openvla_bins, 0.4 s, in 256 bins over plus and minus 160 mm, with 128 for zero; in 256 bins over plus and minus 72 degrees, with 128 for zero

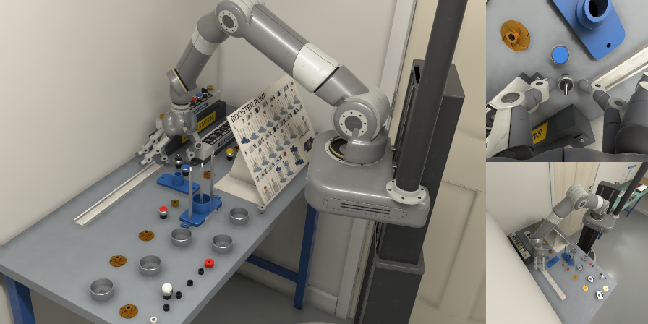R -214 -14 1909, -10 85 51, -94 9 -33, 39, tips 0 -32 176, 30 123 158, 0 30 178, -30 122 159. Base. Camera 1903, 6 -85 -53

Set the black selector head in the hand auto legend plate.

128 128 128 128 128 128 42 128 134 128 128 128 128 128 121 128 128 128 129 128 128 128
